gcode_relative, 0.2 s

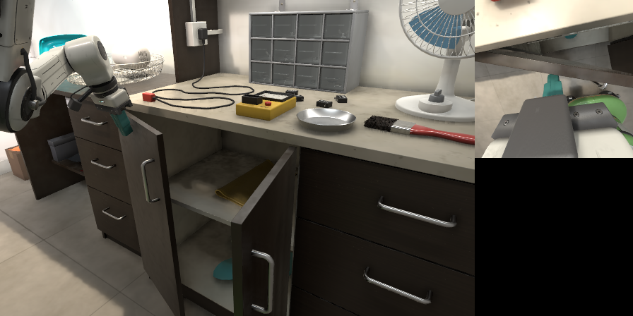R 575 264 724, 31 0 -95, 0 -100 0, 0. Camera 49 -480 1018, 75 52 -41, 56 -83 -2

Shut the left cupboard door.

G91 G1 X19.3 Y-7.7 Z0.1 A0.0 B-3.5 C0.0 S0.0
